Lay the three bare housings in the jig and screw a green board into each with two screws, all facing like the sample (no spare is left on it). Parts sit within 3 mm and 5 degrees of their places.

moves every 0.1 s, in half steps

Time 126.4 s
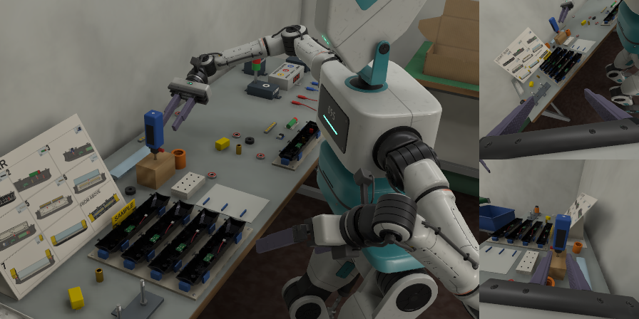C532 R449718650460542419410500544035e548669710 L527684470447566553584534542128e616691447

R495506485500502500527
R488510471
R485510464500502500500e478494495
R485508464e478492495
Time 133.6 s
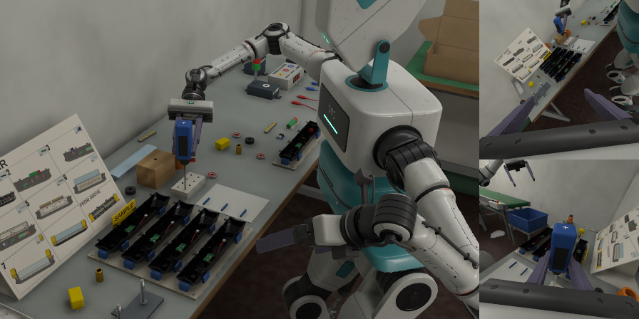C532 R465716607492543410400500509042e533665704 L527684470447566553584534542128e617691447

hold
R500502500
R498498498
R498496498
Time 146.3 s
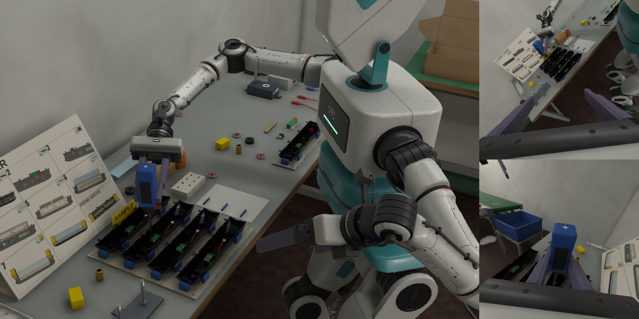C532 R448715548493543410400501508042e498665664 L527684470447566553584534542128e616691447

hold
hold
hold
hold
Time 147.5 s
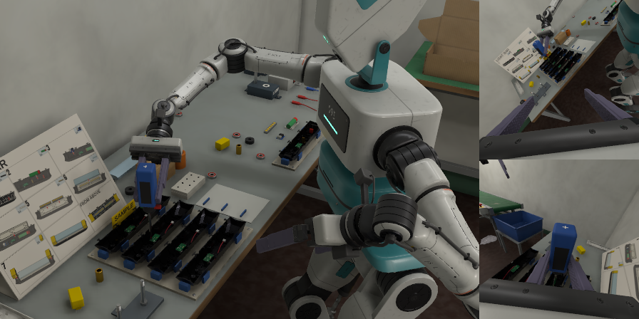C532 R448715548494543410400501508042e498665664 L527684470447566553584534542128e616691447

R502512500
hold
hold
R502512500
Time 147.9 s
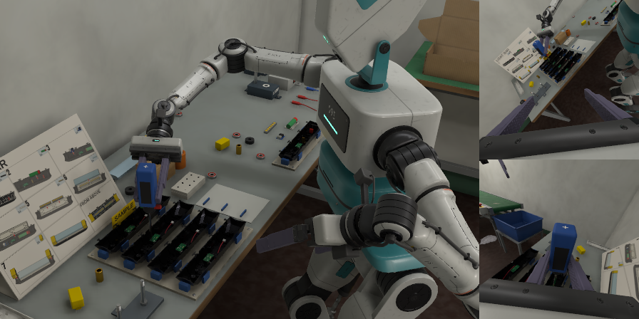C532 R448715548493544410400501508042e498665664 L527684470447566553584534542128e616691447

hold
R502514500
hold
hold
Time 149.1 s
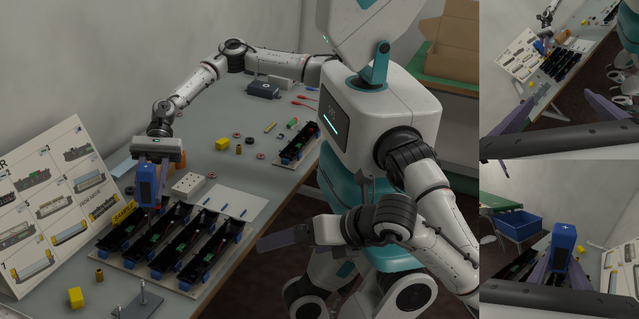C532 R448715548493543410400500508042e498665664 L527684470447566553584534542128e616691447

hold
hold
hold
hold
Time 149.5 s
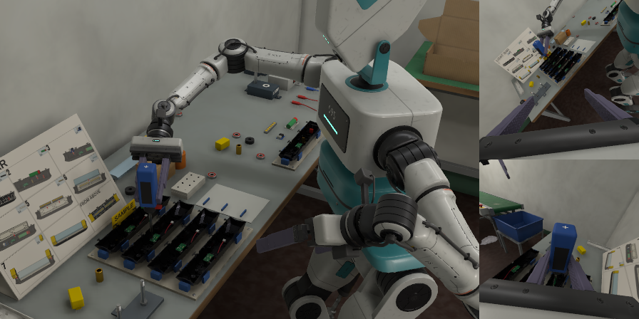C532 R448715548494543410400501507042e498665664 L527684470447566553584534542128e616691447

hold
hold
hold
R504514501
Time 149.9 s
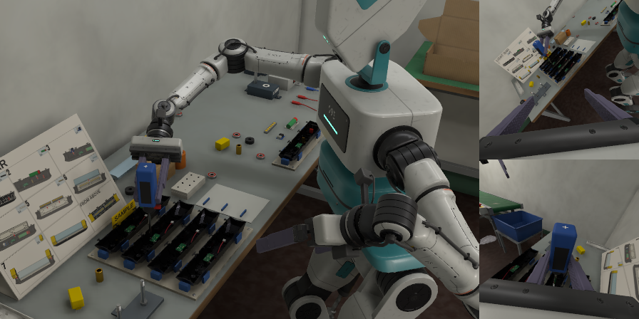C532 R448715548493543410400500508042e498665664 L527684470447566553584534542128e616691447

R504514499
hold
R504516501e497494493
Re497492493
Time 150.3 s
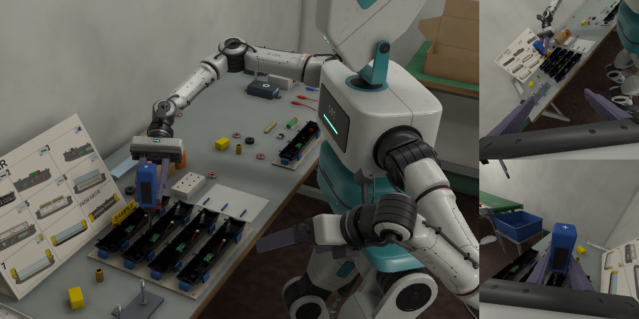C532 R448715548493543410400500508042e498664664 L527684470447566553584534542128e616691447

hold
hold
hold
hold
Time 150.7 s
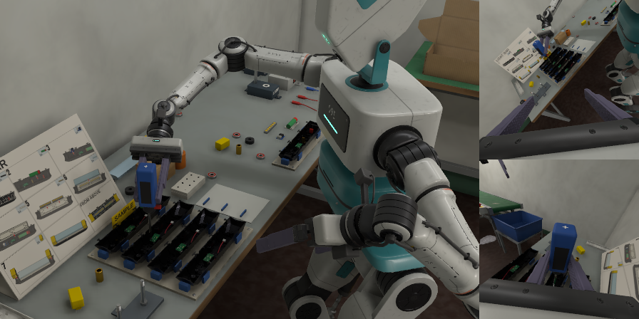C532 R448715548493543410400500508042e498664664 L527684470447566553584534542128e617691447

R504516499
hold
hold
hold
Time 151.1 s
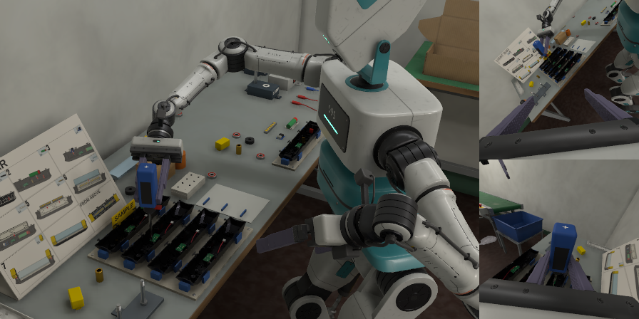C532 R448715548493543410400500508042e498664664 L527684470447566553584534542128e617691447

hold
hold
hold
hold
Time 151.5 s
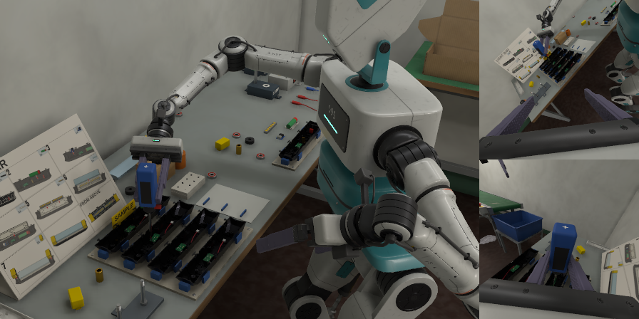C532 R448715548493543410400500508042e498663664 L527684470447566553584534542128e617691447

hold
hold
hold
hold
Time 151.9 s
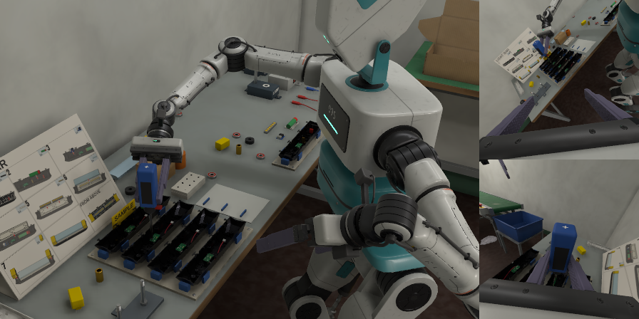C532 R448715548493543410400501508042e498664664 L527684470447566553584534542128e617691447

hold
hold
hold
hold
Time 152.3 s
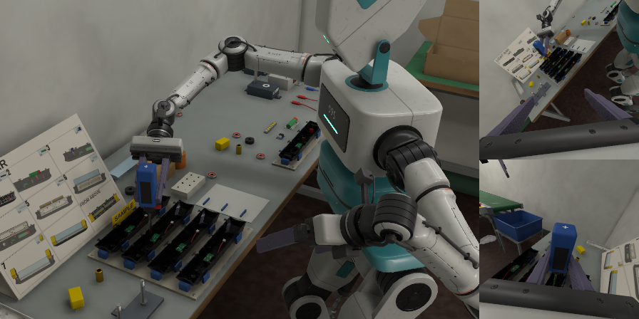C532 R448715548493543410400500508042e498663664 L527684470447566553584534542128e617691447

hold
hold
hold
hold
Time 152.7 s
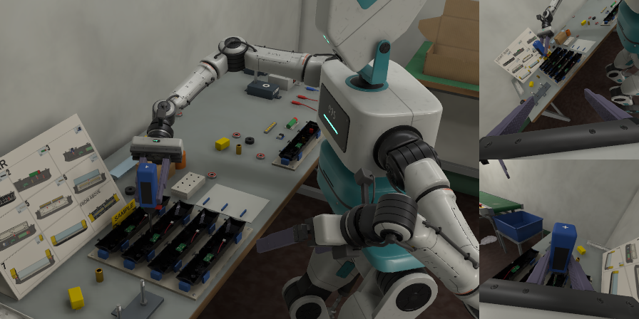C532 R448715548493543410400501508042e498664664 L527684470447566553584534542128e617691447

hold
R502516502504500499500
R504516501
hold
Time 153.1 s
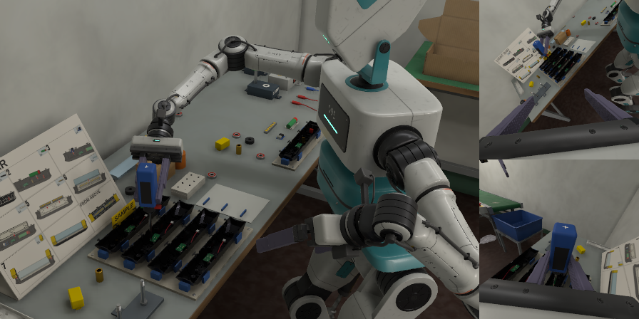C532 R448715548493544410400500508042e498663664 L527684470447566553584534542128e616691447

hold
hold
hold
hold
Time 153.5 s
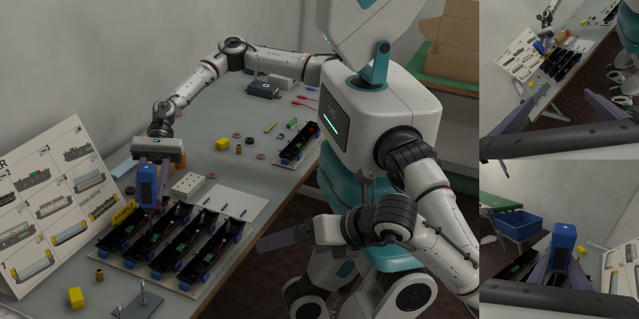C532 R448715548493543410400501508042e498663664 L527684470447566553584534542128e617691447

hold
hold
R504516501
hold
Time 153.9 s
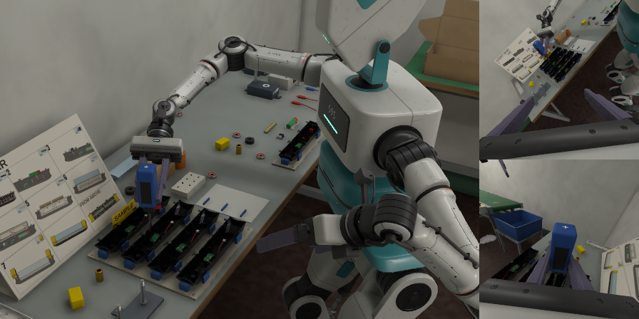C532 R448715548493544410400500508042e498663664 L527684470447566553584534542128e617691447

hold
hold
hold
hold
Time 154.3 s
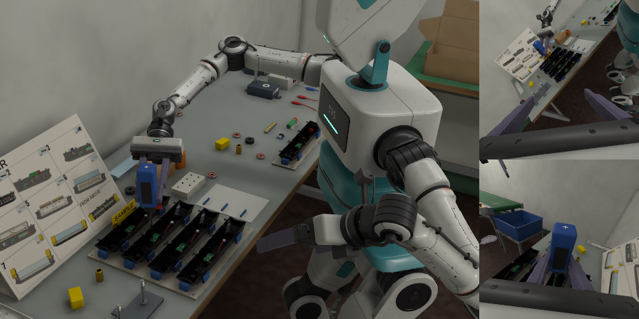C532 R448715548494544410400501508042e498663664 L527684470447566553584534542128e617691447

hold
R498510502502500500500
R498506502
R500502502500500498500
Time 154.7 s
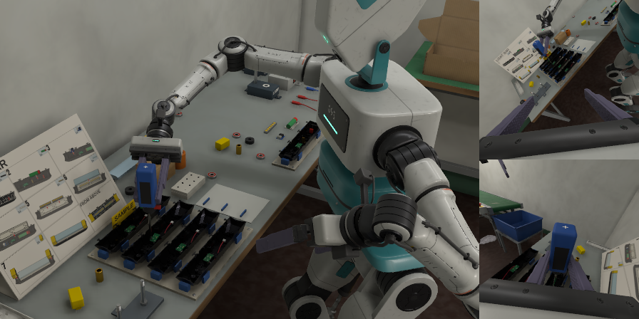C532 R448715548493544410400500508042e498663664 L527684470447566553584534542128e617691447

hold
R500500500
R500502500
R500504500
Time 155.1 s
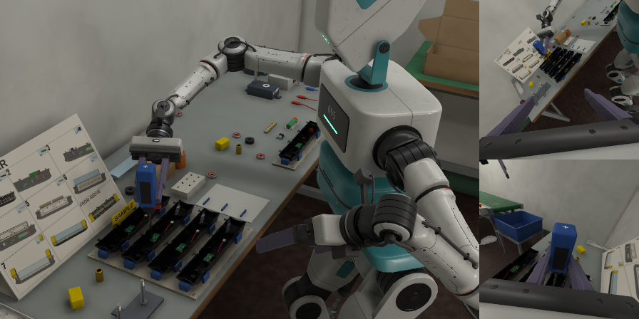C532 R448715548493543410400501508042e498663664 L527684470447566553584534542128e617691447

R502506500
hold
R500508500
hold
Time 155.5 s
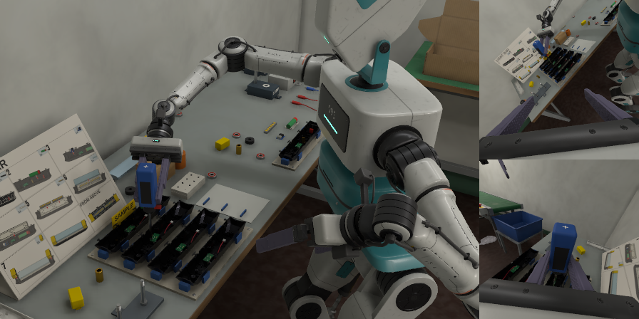C532 R448715548493543410400501508042e498664664 L527684470447566553584534542128e616691447

hold
R502510500
hold
hold
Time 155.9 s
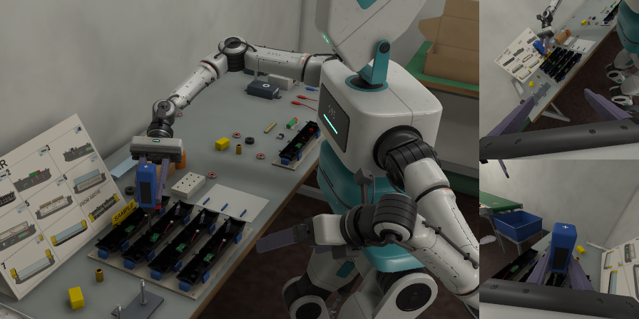C532 R448715548493543410400500508042e498664664 L527684470447566553584534542128e617691447

hold
hold
R502510500502500498500
hold
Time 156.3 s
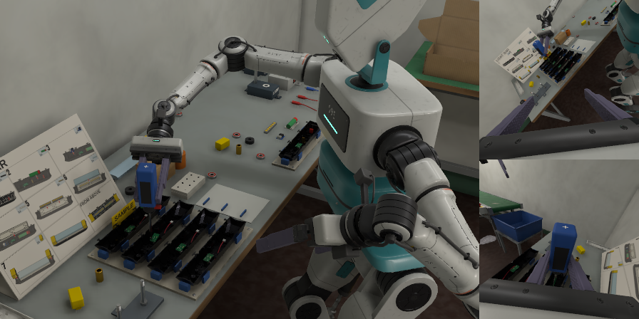C532 R448715548493544410400500508042e498663664 L527684470447566553584534542128e617691447

hold
hold
hold
hold
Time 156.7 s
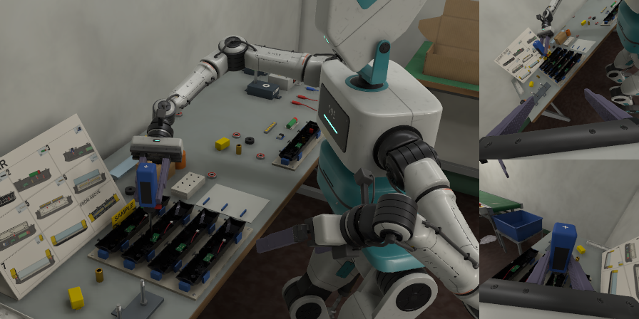C532 R448715548493544410400501508042e498663664 L527684470447566553584534542128e617691447

hold
hold
hold
hold
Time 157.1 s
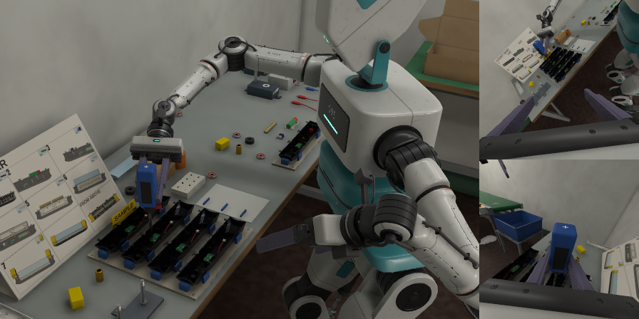C532 R448715548493544410400501508042e498663664 L527684470447566553584534542128e617691447

hold
hold
hold
hold
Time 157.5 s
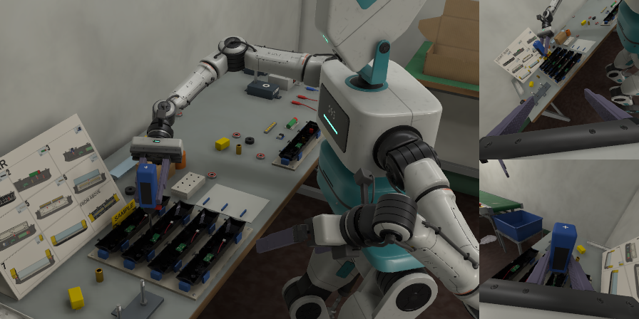C532 R448716548493544410400501508042e498664664 L527684470447566553584534542128e617691447

R500508500
R498508500
hold
hold
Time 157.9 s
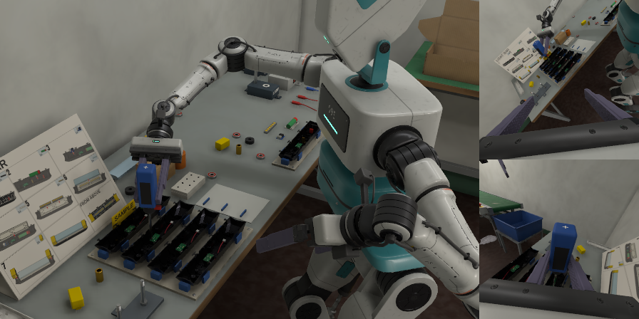C532 R448716548493544410400501508042e498664664 L527684470447566553584534542128e617691447

hold
R502510500
hold
hold
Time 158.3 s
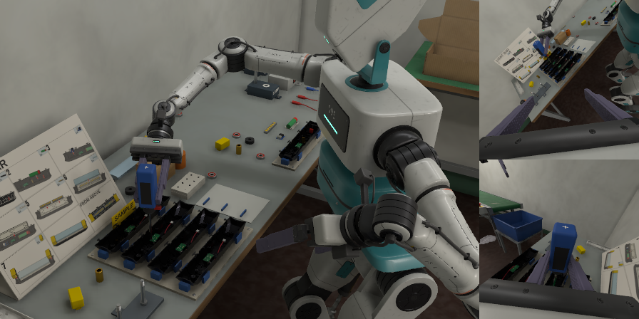C532 R448716548493543410400500508042e498664664 L527684470447566553584534542128e617691447

hold
hold
hold
hold
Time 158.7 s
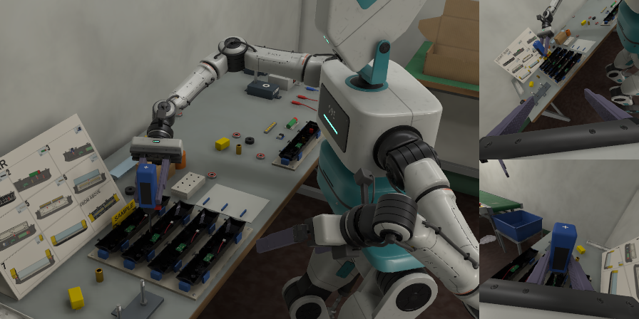C532 R448716548493544410400500508042e498664664 L527684470447566553584534542128e617691447

hold
hold
hold
hold
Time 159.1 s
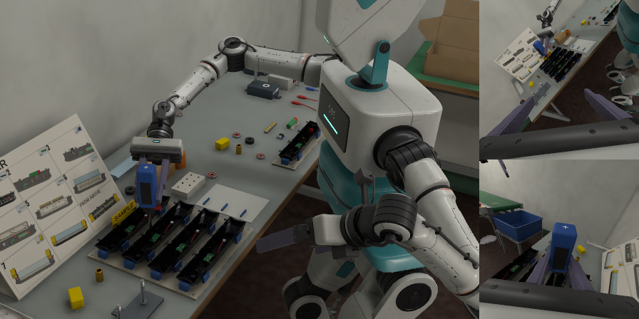C532 R448716548493543410400501508042e498664664 L527684470447566553584534542128e617691447

hold
R500510500
hold
hold
